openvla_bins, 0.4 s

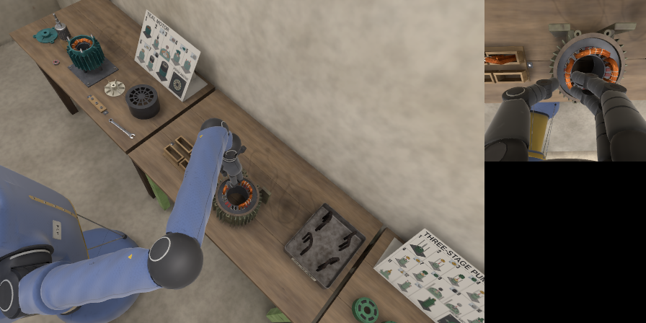R -58 64 1268, -6 47 88, 67 68 -31, 20, tips 0 -22 177, 15 20 178, -15 20 178. Base. Camera 1360, 8 -47 -88

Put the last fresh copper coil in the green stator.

103 90 134 123 165 197 32 128 128 128 128 128 128 128 128 128 128 128 128
